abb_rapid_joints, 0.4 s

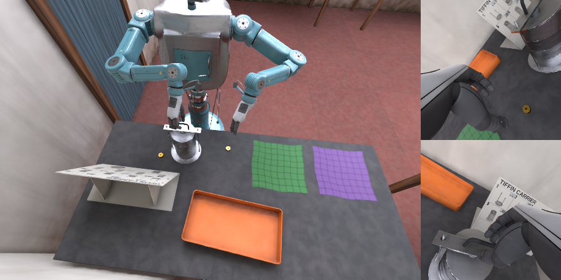R joints 87 14 -76 98 47 -100 96, 523 -12 261, 0 15 -99, 95 -32 -4, 27, tips 15 24 124, 20 66 126, 4 66 125. L joints 60 63 -55 121 59 -68 33, 474 247 204, -1 0 -100, -93 37 1, 55, tips 15 -12 125, 21 -82 126, 4 -82 125. Torso joints 340. Base. Camera 1022 147 965, -51 -2 -86, -7 100 2
T_ROB_R: MoveAbsJ [86.7,14.0,-76.1,97.9,46.8,-100.2,96.4], vmax, fine, tool0;
T_ROB_R: g_MoveTo 26.5;
T_ROB_R: Set_thumb [14.7,24.1,124.4];
T_ROB_R: Set_index [20.3,65.8,125.6];
T_ROB_R: Set_middle [3.9,65.5,125.2];
T_ROB_L: MoveAbsJ [59.8,63.2,-55.2,121.2,58.7,-68.0,32.6], vmax, fine, tool0;
T_ROB_L: g_MoveTo 55.4;
T_ROB_L: Set_thumb [14.6,-11.5,124.8];
T_ROB_L: Set_index [21.4,-82.0,125.9];
T_ROB_L: Set_middle [3.8,-81.7,125.3];
Set_torso [340.1];
Set_base [0.0,0.0,0.0];

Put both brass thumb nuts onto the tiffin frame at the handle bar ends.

T_ROB_R: MoveAbsJ [89.7,23.9,-72.9,103.2,52.1,-98.0,86.0], vmax, fine, tool0;
T_ROB_R: g_MoveTo 44.9;
T_ROB_R: Set_thumb [14.7,16.9,124.4];
T_ROB_R: Set_index [21.1,76.0,125.1];
T_ROB_R: Set_middle [3.9,76.0,124.6];
T_ROB_L: MoveAbsJ [50.6,56.7,-60.2,112.8,45.9,-57.7,32.6], vmax, fine, tool0;
T_ROB_L: g_MoveTo 55.2;
T_ROB_L: Set_thumb [14.7,-12.1,124.8];
T_ROB_L: Set_index [21.3,-81.4,125.9];
T_ROB_L: Set_middle [3.8,-81.9,125.3];
Set_torso [341.6];
Set_base [-0.1,-0.1,0.0];
